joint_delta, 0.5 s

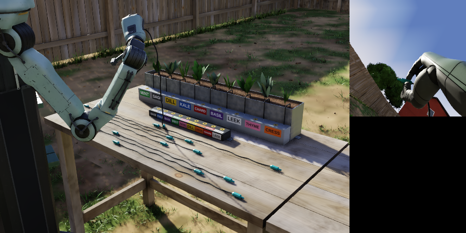R joints -36 29 120 108 -75 -50, 255 437 482, -52 82 -24, -38 3 93, 1, tips 23 40 128, 25 66 130, 8 54 76, -14 52 68. Torso joints 640. Base. Camera 1462 -642 760, -63 68 -38, 74 67 -3

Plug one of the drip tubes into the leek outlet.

R503457416338512295499t503521488i505481487m500500501r500500500 B500500500
